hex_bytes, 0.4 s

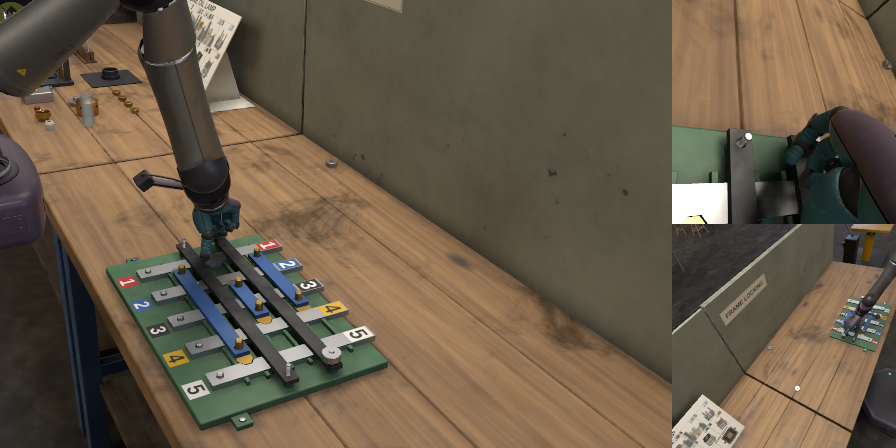R -198 662 1192, 0 100 1, 0 -1 100, 34, tips 15 10 114, 16 74 114, 6 43 74, -10 40 66, -22 39 60. Base. Camera 702, 2 45 89, 100 -5 0

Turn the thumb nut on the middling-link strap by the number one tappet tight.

6B78C280980080080097F8008008007F884D8088008008008008008008008008007F9804807
